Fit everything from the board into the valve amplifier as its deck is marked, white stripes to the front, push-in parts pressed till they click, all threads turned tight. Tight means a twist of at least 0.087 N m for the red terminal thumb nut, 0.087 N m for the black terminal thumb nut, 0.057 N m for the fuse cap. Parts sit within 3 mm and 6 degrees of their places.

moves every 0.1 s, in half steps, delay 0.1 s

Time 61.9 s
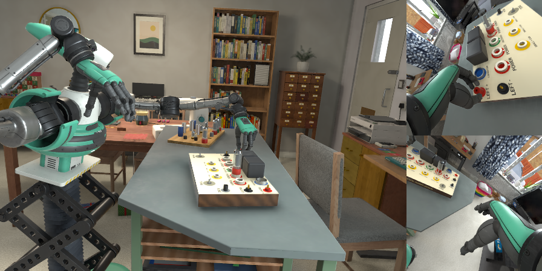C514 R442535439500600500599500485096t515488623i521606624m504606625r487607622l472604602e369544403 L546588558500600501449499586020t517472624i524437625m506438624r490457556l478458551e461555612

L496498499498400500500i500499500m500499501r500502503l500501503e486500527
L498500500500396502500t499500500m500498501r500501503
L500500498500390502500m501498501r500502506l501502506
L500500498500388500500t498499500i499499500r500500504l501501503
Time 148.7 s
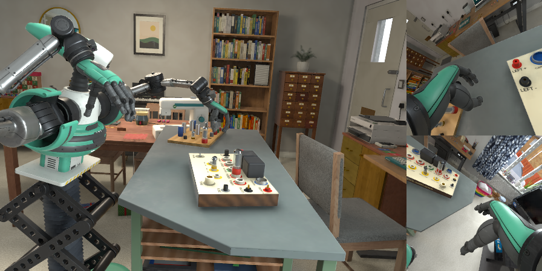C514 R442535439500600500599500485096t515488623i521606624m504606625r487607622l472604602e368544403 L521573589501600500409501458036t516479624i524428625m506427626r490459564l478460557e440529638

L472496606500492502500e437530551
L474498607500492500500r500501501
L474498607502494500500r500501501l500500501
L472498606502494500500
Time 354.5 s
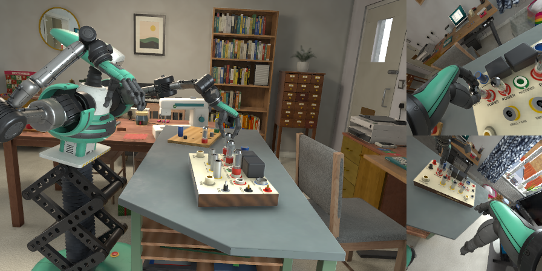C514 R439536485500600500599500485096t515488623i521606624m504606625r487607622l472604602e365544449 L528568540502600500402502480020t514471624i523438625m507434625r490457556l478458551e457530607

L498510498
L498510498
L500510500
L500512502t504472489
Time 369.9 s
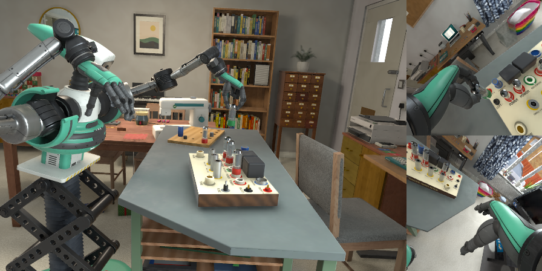C514 R440536442500600500599500485096t515488623i521606624m504606625r487607622l472604602e365544410 L532541548501600501400501504020t515471624i524434625m506436624r490457556l478458551e455523614

B509440500
B508445500
B508452500
B507461499
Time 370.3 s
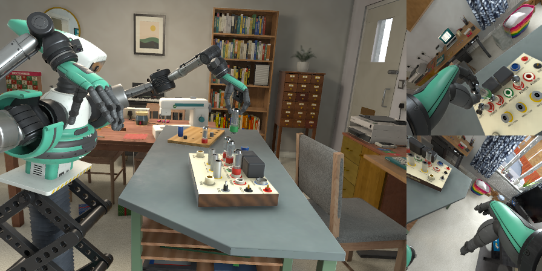C514 R440537416500600500599500485096t515488623i521606624m504606625r487607622l472604602e365544384 L532541523501600501400500504020t515471624i524434625m506436624r490457556l478458551e455523588

B505470499
B503480500
B501491501
hold
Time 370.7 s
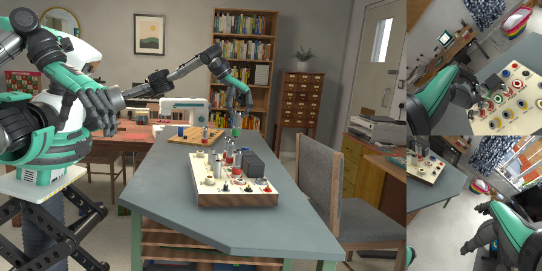C514 R440537405500600500599500485096t515488623i521606624m504606625r487607622l472604602e365544371 L532541511500600501400500504020t515471624i524434625m506436624r490457556l478458551e456523574

hold
hold
hold
hold
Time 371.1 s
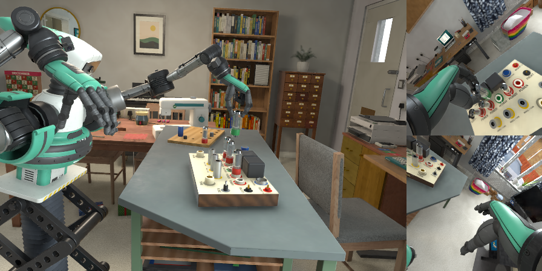C514 R440536406500600500599500485096t515488623i521606624m504606625r487607622l472604602e365544370 L532541512501600500400501504020t515471624i524434625m506436624r490457556l478458551e456523574

hold
Lt503480494i498513496
hold
hold
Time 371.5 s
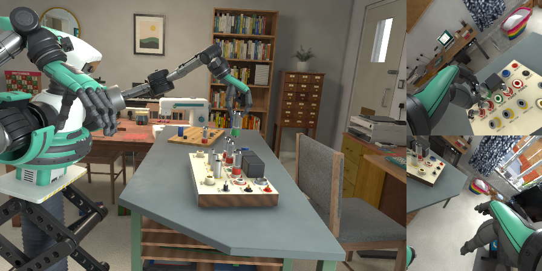C514 R440536406500600500599500485096t515488623i521606624m504606625r487607622l472604602e365544370 L532541512501600501400501504020t515471624i524434625m506436624r490457556l478458551e456523573

hold
E514497
E538493
E561489
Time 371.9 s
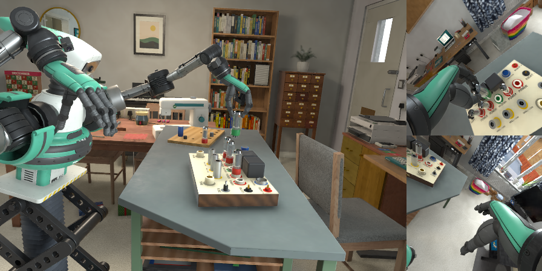C514 R440536405500600500599500485096t515488623i521606624m504606625r487607622l472604602e365544370 L532541512501600501400501504020t515471624i524434625m506436624r490457556l478458551e456523574

E568488
E552491
hold
hold
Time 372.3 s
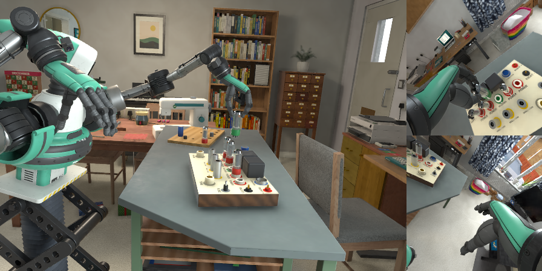C514 R440536406500600500599500485096t515488623i521606624m504606625r487607622l472604602e365544370 L532541512501600501400501504020t515471624i524434625m506436624r490457556l478458551e456523574

hold
hold
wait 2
L500512500
L499526502
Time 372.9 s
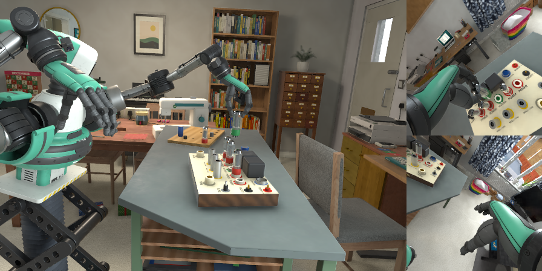C514 R440536406500600500599500485096t515488623i521606624m504606625r487607622l472604602e365544370 L532541512501600501400501504020t515471624i524434625m506436624r490457556l478458551e456523574

L499542502
L499552502497500501500
L500566500
L500572500
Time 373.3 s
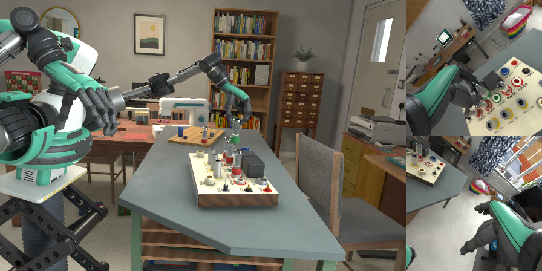C514 R440536406500600500599500485096t515488623i521606624m504606625r487607622l472604602e365544370 L532550512500600500400500504020t515471624i524434625m506436624r490457556l478458551e456527576

L500566500e501520513
L497556501
L497540501
L498528499
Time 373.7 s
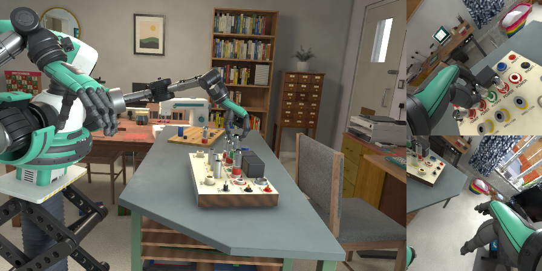C514 R440536406500600500599500485096t515488623i521606624m504606625r487607622l472604602e365544370 L532564512500600500400500504020t515471624i524434625m506436624r490457556l478458551e456532580

L500512500
hold
hold
hold
L499502504499494497500
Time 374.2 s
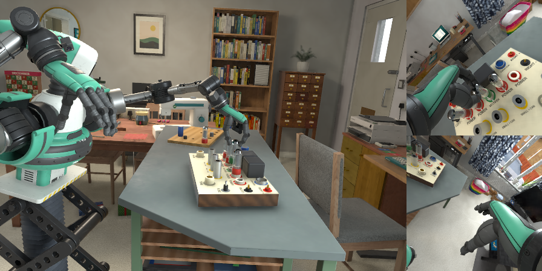C514 R440536406500600500599500485096t515488623i521606624m504606625r487607622l472604602e366544370 L532568512500600500400500504020t515471624i524434625m506436624r490457556l478458551e456534580

L497506507498488495500
L495508507500488496500
L497510503
L500512500
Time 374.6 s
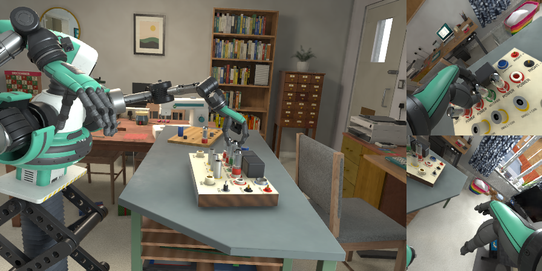C514 R440536406500600500599500485096t515488623i521606624m504606625r487607622l472604602e366544370 L531569513503600499400503498020t515471624i524434625m506436624r490457556l478458551e456535582

L501512498
L500510500
L498512499t503479493i498514495
L499516502500500500500t503476491i498516495m500509497
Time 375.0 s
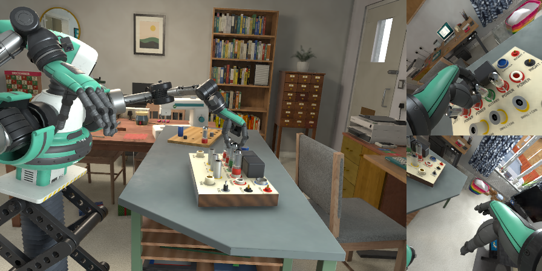C514 R440536406500600500599500485096t515488623i521606624m504606625r487607622l472604602e365544370 L531571512503600499400503497020t515471624i524435625m506436624r490457556l478458551e456536582

L499518502t504473489i497517494m500510496
L499520502t504471489i497517494
L500524500
L500528500t504472489
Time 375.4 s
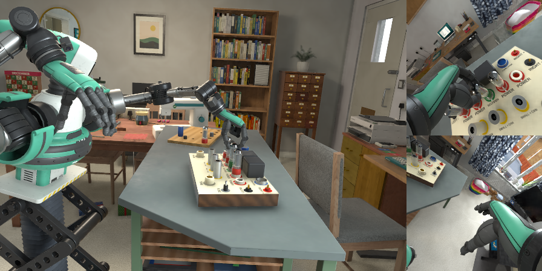C514 R439536406500600500599500485096t515488623i521606624m504606625r487607622l472604602e365544370 L531572513504600499400504497020t515471624i524435625m506436624r490457556l478458551e456536582

L499532502
L499534502i498515495m500512495
L499532502
L499534502
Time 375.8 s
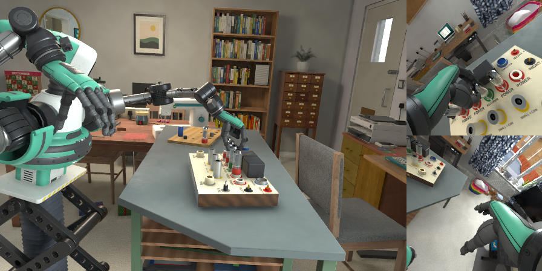C514 R439536406500600500599500485096t515488623i521606624m504606625r487607622l472604602e365544370 L531573512505600498400505497020t515470623i524434625m506436624r490457556l478458551e456537583

L504502500500500500500
L503502499501500503500
R504500500 L503504499
hold
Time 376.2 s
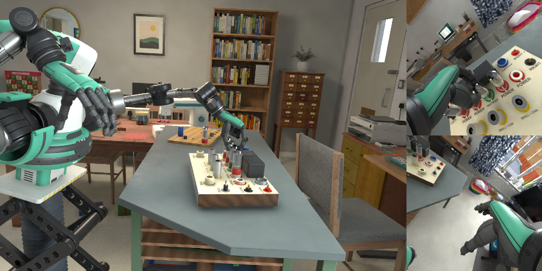C514 R440536406500600500599500485096t515488623i521606624m504606625r487607622l472604602e365544370 L531573513505600499400505497020t515470623i524434625m506436624r490457556l478458551e456537583

hold
hold
L500500500501500503500t503475491i498515496m499511496
L500496500t501488497i499507499m500505499
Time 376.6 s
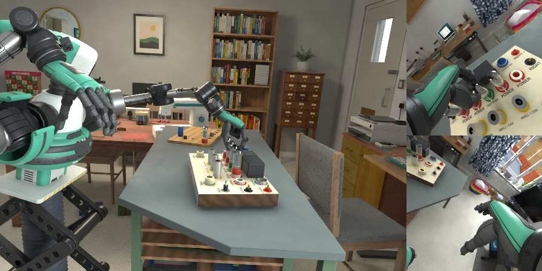C514 R439536406500600500599500485096t515488623i521606624m504606625r487607622l472604602e365544370 L531573513504600499400504497020t515470623i524434625m506436624r490457556l478458551e456537582

Lt500501500i499500500m501500500
L500494500i500499500m500499500
L498480499t500501500i500498500m500498500
L500464500t500501500i500498500m500498500
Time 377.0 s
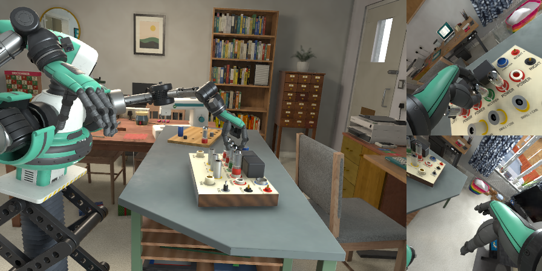C514 R440536405500600500599500485096t515488623i521606624m504606625r487607622l472604602e365544370 L531573513503600499400503497024t515472624i524433626m507435625r490457556l478458551e456537582

L500454506t500502499i500497499m500497499
L497456518500498500500t500502500i500500499m500499500r500501502l500501502
L497466542500492500500i499501500r500502506l500501503
L494478564499488502500m500500501r500502504l501503504e479490537
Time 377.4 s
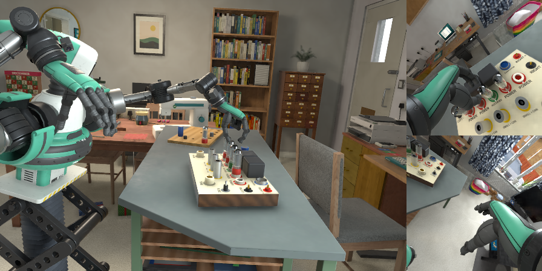C514 R440536405500600500599500485096t515488623i521606624m504606625r487607622l472604602e365544370 L531564514503600499400503496028t515474623i525430625m506432624r490457556l478459552e456534582

L493490590499486502500r500503504l501501505
L489500603500484500500r500502504
L489508610500480500500l500500503
L489510610499480502500
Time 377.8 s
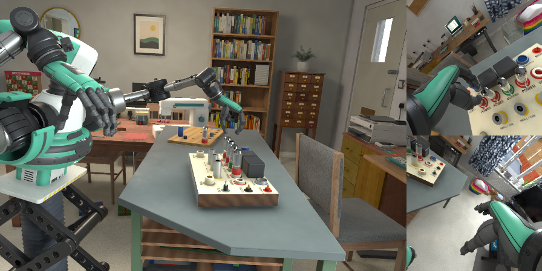C514 R440536405500600500599500485096t515488623i521606624m504606625r487607622l472604602e365544370 L529562532503600499401503486028t515475624i524432625m506432625r490461562l479461557e450534593

L492514608499480502500r500500502l500500502e455508555
L492516608501480503500e455510549
L490516608502482501500r500499501e456516545
L489516610502482501500r500499501e453518544
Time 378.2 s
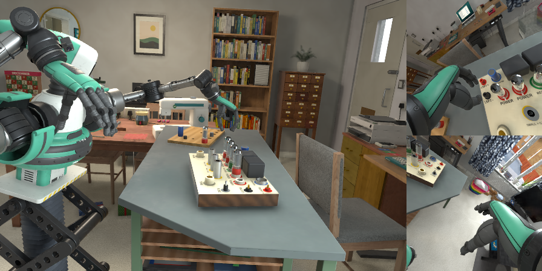C514 R440536406500600500599500485096t515488623i521606624m504606625r487607622l472604602e365544370 L527564555502600499404502471028t515475624i524432625m506432625r490461565l478461560e440537604

L489516610499480502500e455516538
L490514608499480502500e457514533
L490518608502482501500e461516528
L492516608502482501500e462512526
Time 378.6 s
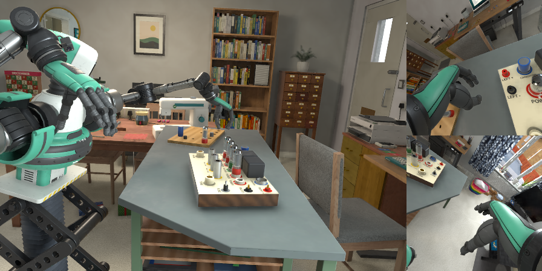C514 R440536406500600500599500485096t515488623i521606624m504606625r487607622l472604602e365544370 L525568579502600499409501458028t515475624i524432625m506432625r490460566l478461560e431541613

L492516608500480500500
L492514608500480500500
L489516610500480500500
L489516610502480501500
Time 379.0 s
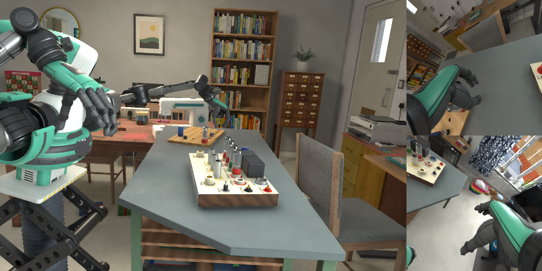C514 R440536406500600500599500485096t515488623i521606624m504606625r487607622l472604602e365544370 L523572602502600499416501446028t515475624i524432625m506432625r490460566l478461560e423543618

L490516608502482501500
L491516606500482500500
L490516608500480500500
L492518608502480501500
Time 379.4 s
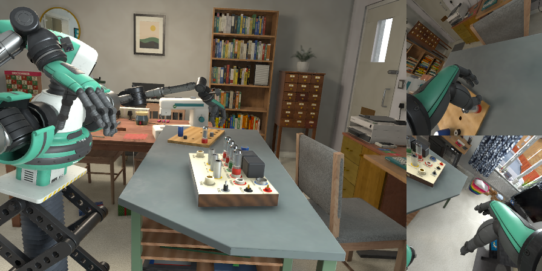C514 R440536406500600500599500485096t515488623i521606624m504606625r487607622l472604602e365544370 L520575625501600499424500435028t515475624i524432625m506432625r490460566l478461560e418545620

L492520608502480501500
L491522606500482500500
L489526603500482500500
L491530600502482501500
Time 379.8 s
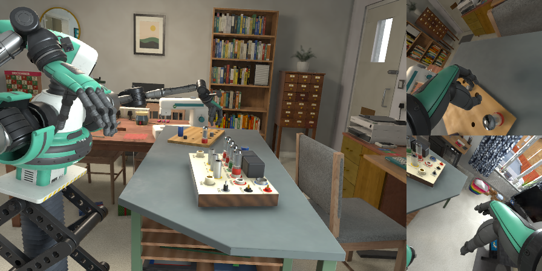C514 R440536406500600500599500485096t515488623i521606624m504606625r487607622l472604602e365544370 L518580649500600499434500424028t515475624i524432625m506432625r490460566l478461560e418546620

L494536581502484501500e518496492
L497540561501488498500
L499536536
L499532514502498501500
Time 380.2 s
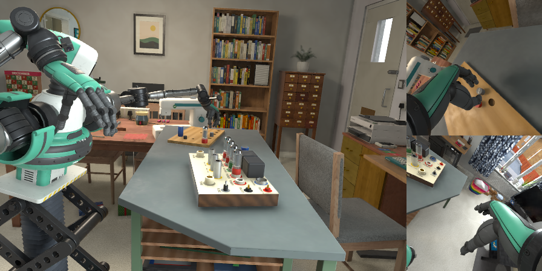C514 R440536406500600500599500485096t515488623i521606624m504606625r487607622l472604602e365544370 L517587667500600499443499418028t515474624i524432625m506432625r490460566l478461560e422546618

L501516503
L501506498
hold
L500498500
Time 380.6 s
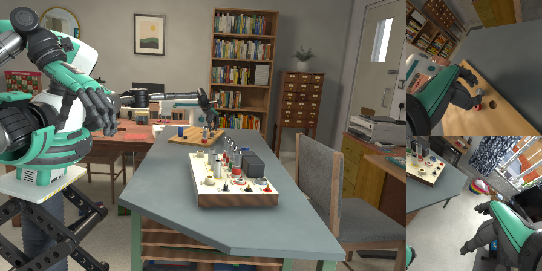C514 R440536406500600500599500485096t515488623i521606624m504606625r487607622l472604602e365544370 L516592669500600500444500417028t515474624i524432625m506432625r490460566l478461560e423547618

hold
L500500500
L497506501
L495512502
L497520503
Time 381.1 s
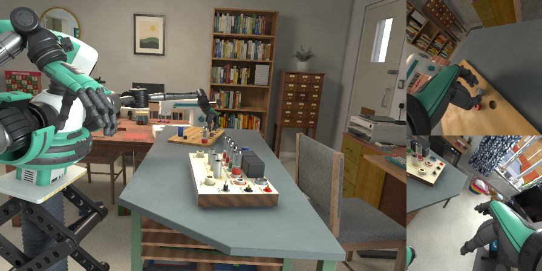C514 R440536406500600500599500485096t515488623i521606624m504606625r487607622l472604602e365544370 L516592669500600500444500417028t515474624i524432625m506432625r490460566l478461560e423547618

L497526501t500499500i500503500m500503500
L500522500t500493500i500505500m500505500
L500512500t500491501i500505500m500505500
L500506500t500497500i500505500m500505500
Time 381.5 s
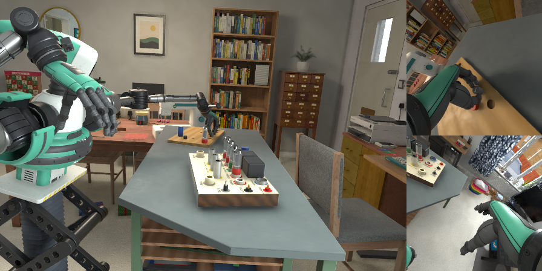C514 R440536406500600500599500485096t515488623i521606624m504606625r487607622l472604602e365544370 L516597669500600500444500417021t515471624i524435625m506435625r490460566l478461560e422548618

L498504499t500499500i500505500m500505500
L500504500t500496498i500502499m500502499
Lt501487496i499504498m500504498r500500498l500500498
Lt502479493i499506497m499506496r500500497l501500497
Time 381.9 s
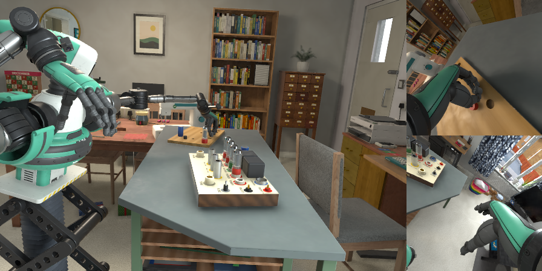C514 R439536405500600500599500485096t515488623i521606624m504606625r487607622l472604602e365544370 L516598669500600500444500417016t515469624i524438625m506438625r490460566l478461560e422548618

Li499508498m499507497
L499498502m500508497r500500497l501499497
L498484499i498509497m500508497r500500497
L500468496r500500497l500500498
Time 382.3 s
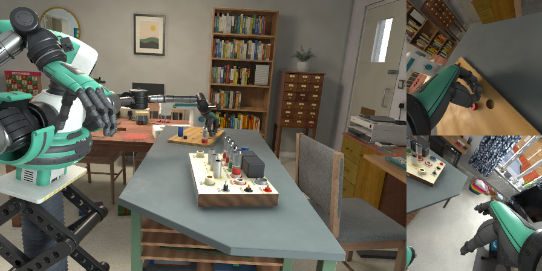C514 R440536405500600500599500485096t515488623i521606624m504606625r487607622l472604602e365544370 L516597669500600500444500417013t515466623i524438625m506438625r490460562l479460556e422548618

L501448481500502500500r500500497l500500498
L501434464
L501432438500506500500r500499497l500499498
L502440417500508500500
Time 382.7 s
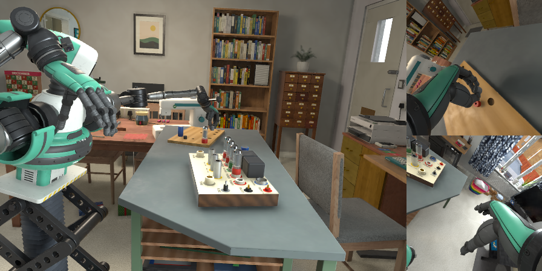C514 R440536406500600500599500485096t515488623i521606624m504606625r487607622l472604602e365544370 L516586664500600500443500418013t515466624i523438625m506438625r491460559l479460554e421547619

L501450404500508500500
L502462397500510500500r499499499l500499498
L503472394499510502500
L503478389499510502500
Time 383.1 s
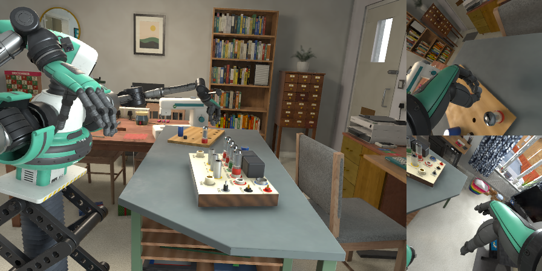C514 R440536406500600500599500485096t515488623i521606624m504606625r487607622l472604602e365544370 L516576643501600501438501422013t515466624i523438625m506438625r490459557l478458552e417546620

L503482387497512501500r500498499
L503484389497512501500e512488496
L503486389499512502500
L503484389499514502500
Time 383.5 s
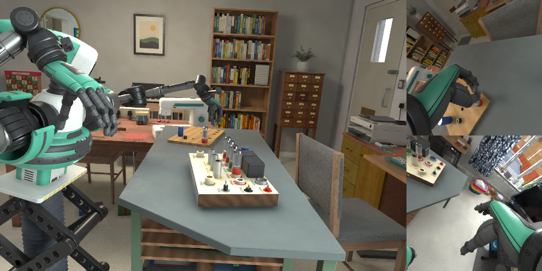C514 R440536406500600500599500485096t515488623i521606624m504606625r487607622l472604602e365544370 L517572620501600500432501427013t515466624i523438625m506438625r490457556l478458551e418545620

L503488389499514502500
L505486390498514499500
L505484390498516499500e533486483
L502484391499516502500e536480480
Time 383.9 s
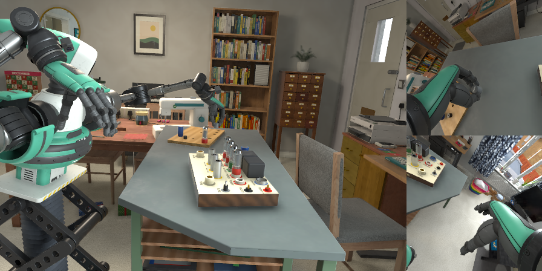C514 R440536406500600500599500485096t515488623i521606624m504606625r487607622l472604602e365544370 L518569596501600500425501434013t515466624i523438625m506438625r490457556l478458551e424543617

L502482391499516502500
L502484391499518502500
L505484390500518500500
L502486391500518500500
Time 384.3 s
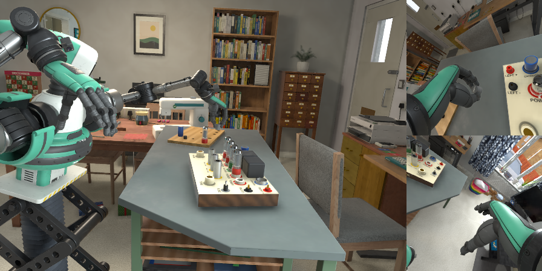C514 R440536405500600500599500485096t515488623i521606624m504606625r487607622l472604602e365544370 L519566572500600500417500445013t515466624i523438625m506438625r490457556l478458551e433539611

L502484391498520499500e545480457
L504484392498520499500e541478456
L504484392498520499500e544478448
L502484391500520500500e543484444
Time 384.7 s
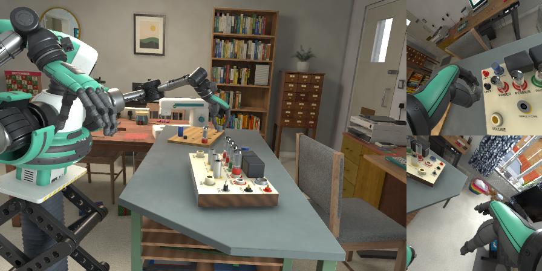C514 R440536406500600500599500485096t515488623i521606624m504606625r487607622l472604602e365544370 L520562549500600500410500457013t515466624i523438625m506438625r490457556l478458551e442536602

L502484391500518500500e544484438
L502484391500518500500e538480437
L504484392498518499500
L504484392498516499500
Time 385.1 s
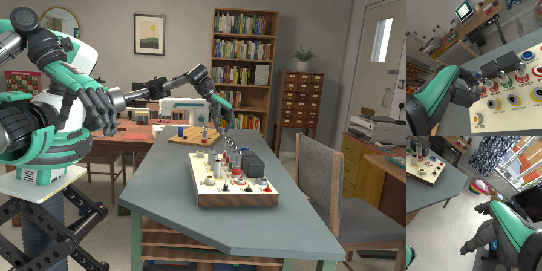C514 R440536406500600500599500485096t515488623i521606624m504606625r487607622l472604602e365544370 L521559525500600501405500470013t515466624i523438625m506438625r490457556l478458551e451532589

L502486391500516500500
L502486391500514500500e526484418
L502488391498498499500e523478404
L501492393498480499500
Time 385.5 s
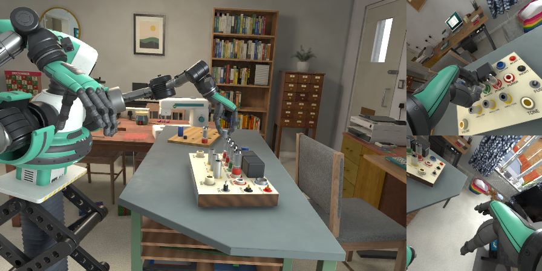C514 R440536406500600500599500485096t515488623i521606624m504606625r487607622l472604602e365544370 L521556502500600500402500479013t515466624i523438625m506438625r490457556l478458551e458529573

L502502402500470500500
L502510413501466498500
L501520425501464498500t503483495m500509496
L500528434501464498500
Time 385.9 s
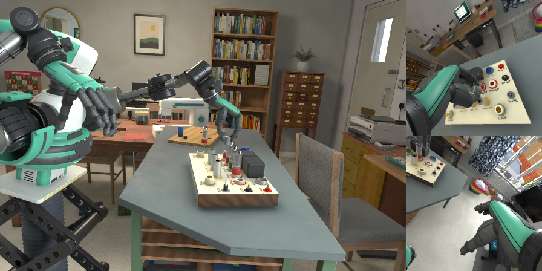C514 R440536405500600500599500485096t515488623i521606624m504606625r487607622l472604602e365544370 L522557481500600500409500458013t515466624i523438625m506438625r490457556l478458551e460526548

L501548438500466500500
L500564444500468500500
L500572461498476499500
L502568479499486497500
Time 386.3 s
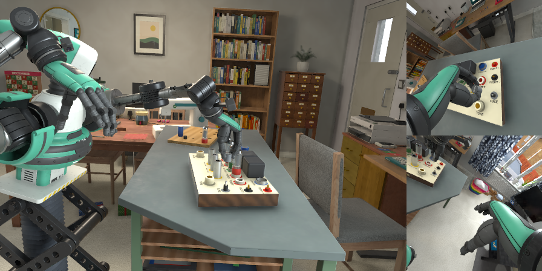C514 R440536405500600500599500485096t515488623i521606624m504606625r487607622l472604602e365544370 L522568468499600500422500437014t515467624i523438625m506438625r490457556l478458551e456531525

L503554493e500520489
L501538498
L498518499500500500500
hold
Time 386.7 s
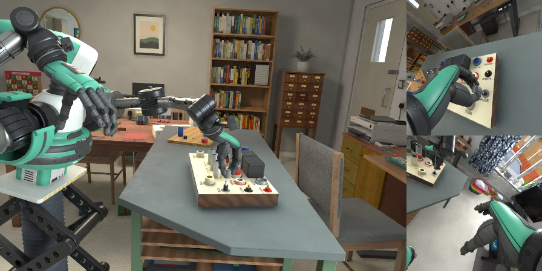C514 R440536406500600500599500485096t515488623i521606624m504606625r487607622l472604602e365544370 L523579467500600500425500434014t515467624i523438625m506438625r490457556l478458551e456537521

hold
hold
hold
L499502502
L499506502
